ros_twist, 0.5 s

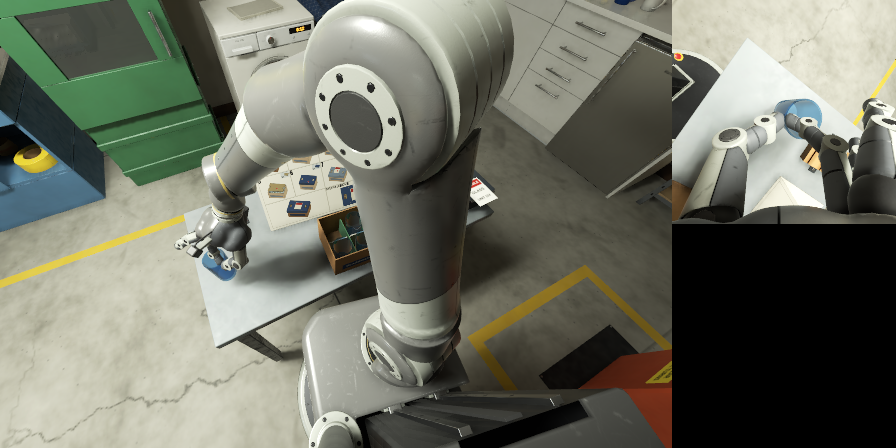R 351 348 151, -11 37 -92, 69 69 20, 0, tips 0 -10 175, 30 108 170, 0 10 178, -30 108 169. Base. Camera 8 141 773, 52 -13 -84, -24 -97 0

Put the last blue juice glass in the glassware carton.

twist: {linear: {x: 0.069, y: -0.167, z: 0.158}, angular: {x: 0.02, y: -0.02, z: 0.10}}
gripper: {position: 0.000}
thumb: {thumb_x: 0.000, thumb_y: 0.000, thumb_z: 0.000}
index: {index_x: 0.000, index_y: -0.006, index_z: 0.002}
middle: {middle_x: 0.000, middle_y: 0.000, middle_z: 0.000}
ring: {ring_x: 0.000, ring_y: -0.015, ring_z: 0.010}
cmd_vel: {linear: {x: 0.000, y: 0.000}, angular: {z: 0.000}}
